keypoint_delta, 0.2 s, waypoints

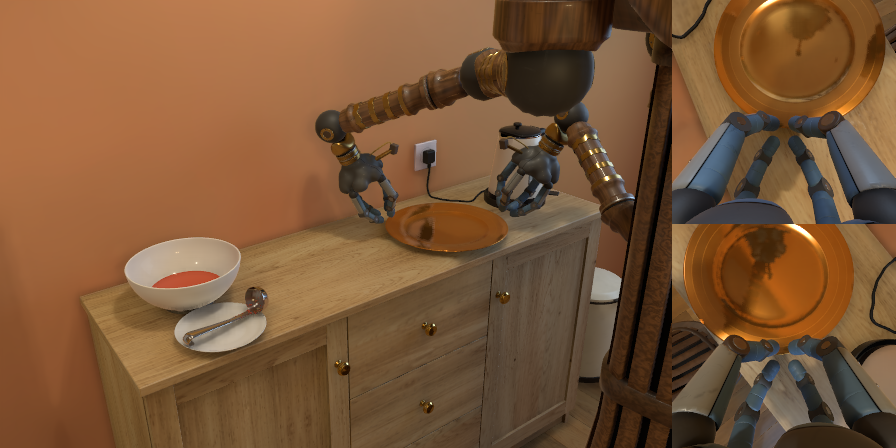R 447 661 1619, -47 88 9, 67 29 68, 26, tips 0 -23 179, 22 0 179, 0 23 179, -23 0 179. L 106 662 1604, 46 88 12, 73 -29 -62, 25, tips 0 22 179, 22 0 179, 0 -23 179, -23 0 179. Camera 1526, -1 40 92, 100 3 0

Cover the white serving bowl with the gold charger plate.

R500504500496499497503502503t500500500i500500500m500500501r500500500 L500504500503499496497502502t500500500i500500500m500500500r500500500
